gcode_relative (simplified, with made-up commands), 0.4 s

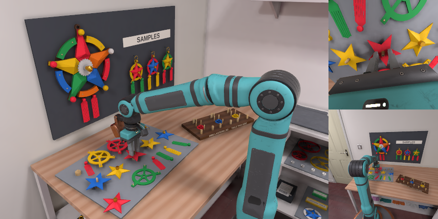R 578 -79 49, 0 0 -100, 20 98 0, 26. Camera 85 719 708, 36 -82 -44, -92 -39 -1

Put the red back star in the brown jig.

G91 G1 X-0.2 Y0.0 Z-0.1 A0.0 B0.0 C0.0 S0.0
